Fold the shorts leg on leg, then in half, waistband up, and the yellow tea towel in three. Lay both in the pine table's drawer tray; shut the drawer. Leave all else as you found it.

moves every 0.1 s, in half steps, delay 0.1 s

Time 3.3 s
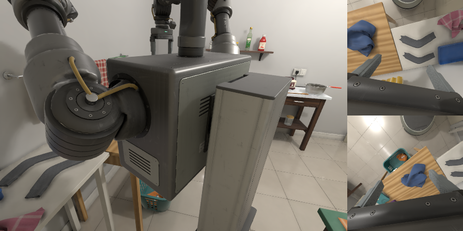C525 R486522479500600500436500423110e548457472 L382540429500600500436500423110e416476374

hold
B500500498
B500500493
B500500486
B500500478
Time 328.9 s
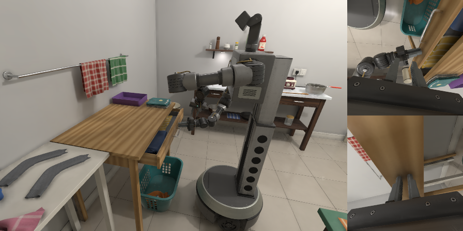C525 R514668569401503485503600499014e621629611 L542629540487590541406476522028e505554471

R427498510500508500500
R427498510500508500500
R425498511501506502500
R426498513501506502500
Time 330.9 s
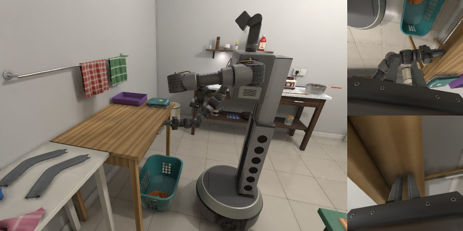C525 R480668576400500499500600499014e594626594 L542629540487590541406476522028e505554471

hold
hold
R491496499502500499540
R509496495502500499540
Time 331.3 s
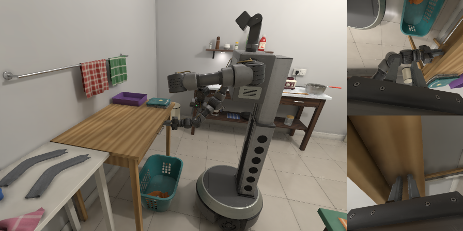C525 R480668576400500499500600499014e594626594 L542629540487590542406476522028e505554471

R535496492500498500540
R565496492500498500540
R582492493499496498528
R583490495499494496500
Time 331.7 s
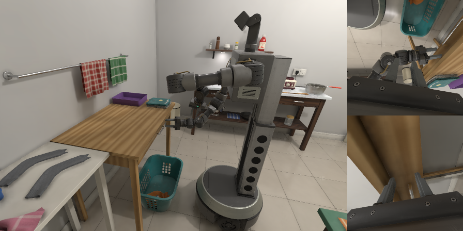C525 R486667575400500499500600500047e600628598 L541630540487590542405476522028e505554471

R578490499497494492500
R575488497497492492500e564496565
R573482498497490492500
R575480502497488492500
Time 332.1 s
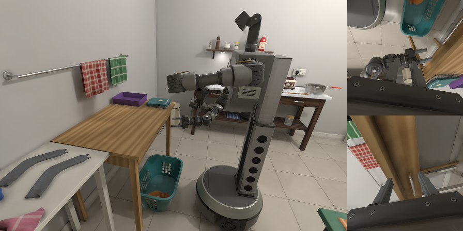C525 R502665575400505495505600499061e615629609 L542629540487590542406476522028e505554471

R573478504497490491500
R570476506497490491500
R557478506497492492500
R540482505499494496500
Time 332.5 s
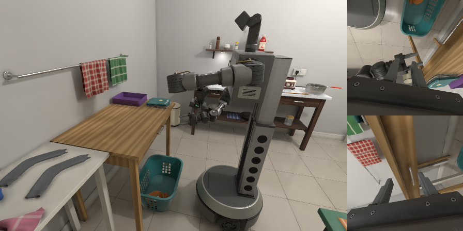C525 R518660576402512487512599497061e627626622 L542629540487590542406476522028e505554471

R522490503
R508496499500498500500
R500500500
hold
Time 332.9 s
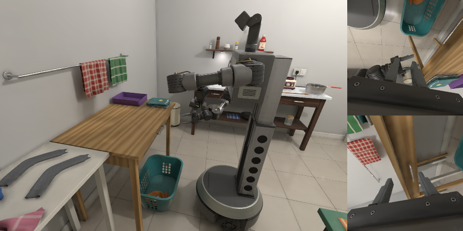C525 R522658576402513485514599497061e631624627 L542629540487590542406476522028e505554471

hold
hold
hold
hold
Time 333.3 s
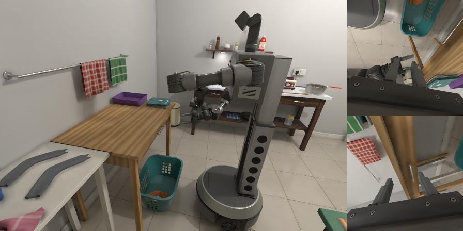C525 R522658576402513485514599497061e631624627 L542629540487590542406476522028e505554471

hold
hold
hold
hold
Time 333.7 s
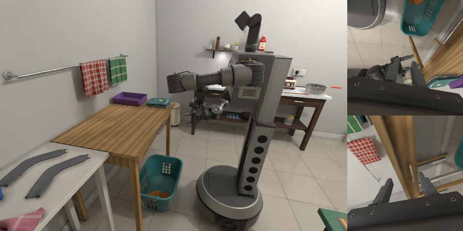C525 R522658576402513485514599497061e631624627 L542629540487590542406476522028e505554471

done
